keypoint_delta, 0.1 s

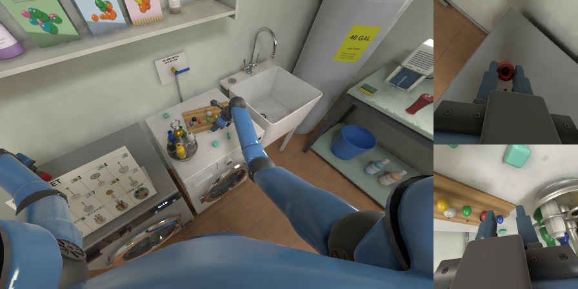R -13 692 592, -47 87 17, -35 0 -94, 33. L -852 673 318, -46 86 23, 44 0 90, 26. Base. Camera 813, 0 83 56, 100 0 0

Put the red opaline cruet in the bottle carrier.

R501500500 L539481531492498486512498534 B500500500
